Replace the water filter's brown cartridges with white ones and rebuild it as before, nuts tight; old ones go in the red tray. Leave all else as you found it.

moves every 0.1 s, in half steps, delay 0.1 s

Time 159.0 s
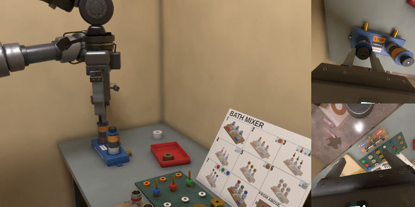C516 R471556428500600500497500600110e419468385 L438624605500600500534500406043e438532548

L498498500500618500500e497494503
L498500500500620502500e500500500
L500498500500620502500e500506502
L500500500498620500500e500502502
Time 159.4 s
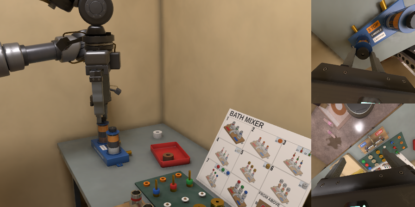C516 R471555428500600500497500600110e419468385 L437624605500600500454500411043e437531548

L500500500498606500484e500498500
L500500500500528500500
L500498500500442500500
L498498500500392500500e490464508
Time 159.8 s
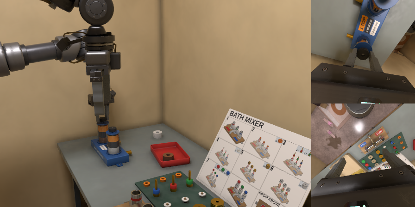C516 R471556428500600500497500600110e419467385 L438624605500600500420500439032e437531549

L498498498500380500500
L498498498500378500500
L498498500500378500493
L498498500500380500504
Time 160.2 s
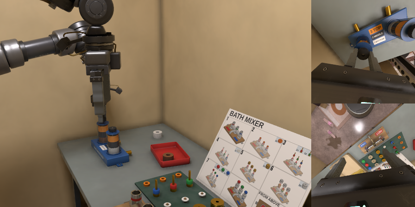C516 R471556428500600500497500600110e419467385 L437624605500600500490500400032e435524551

L498498500502380500500e480462516
L498498500502380500500
L498498500502380500500
L498498500502380500500
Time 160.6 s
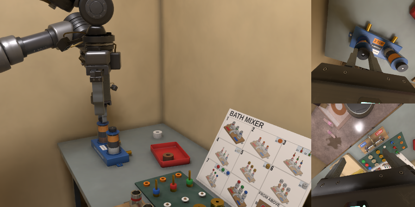C516 R471556428500600500497500600110e419467385 L438624605500600500567500426032e431517554

L498498500502378500500
L498498500502378500500
L498498500500380500500e485484511
L498498500500382500500e495494503
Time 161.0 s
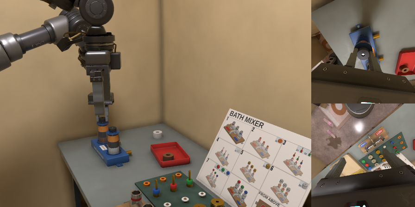C516 R471556428500600500497500600110e419467385 L438624605500600500600500501032e427512557

L498498500500380500500e500498498
L498498500500380500500e500500500
L498498500500380500500e498496500
L498498500500378500500e500500500
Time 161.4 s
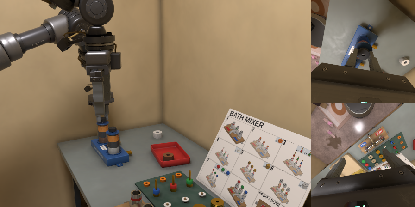C516 R471556428500600500497500600110e419467385 L438624605500600500567500575032e426511558

L496498499500388500500
L496498499500428500500
L496498499500470500500
hold
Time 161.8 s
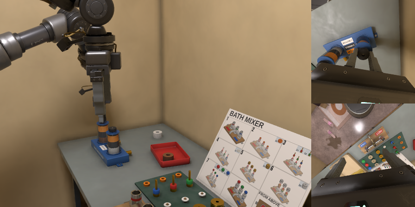C516 R471556428500600500497500600110e419467385 L438624605500600500509500600032e425510559

hold
L498498500500500500500
hold
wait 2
L498498500500548500510
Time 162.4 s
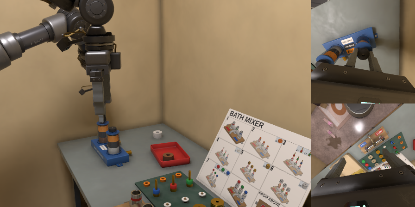C516 R471556428500600500497500600110e419467385 L438624605500600500508500600032e424510559

L496498499500594500500
L498498500500618500500
L500500500500620500500
L502500500500620500500
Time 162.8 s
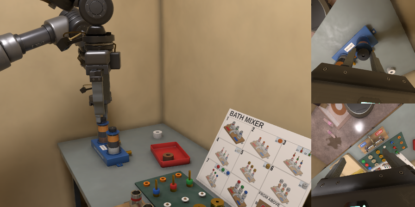C516 R471555428500600500497500600110e419467385 L437624605500600500555500583042e428513557

L500500498500620500500
L500500498500620500500
L498500500500618500500
L500500500500618500500
